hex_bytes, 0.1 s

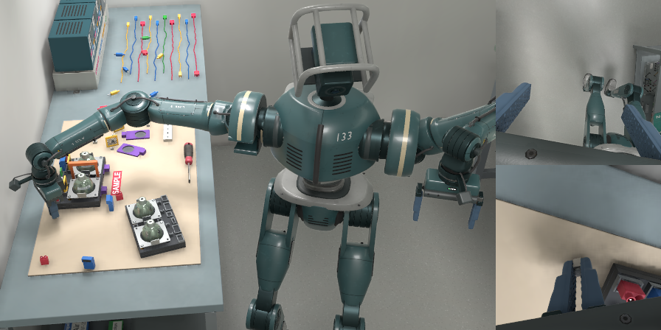R -582 1305 1454, 0 100 0, -58 0 82, 8. L 434 1015 1104, 0 100 0, -97 0 23, 110. Base. Camera 1339, 0 61 79, 100 1 0

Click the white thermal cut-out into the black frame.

80180171A800800800FFF800800800800800800000800800800
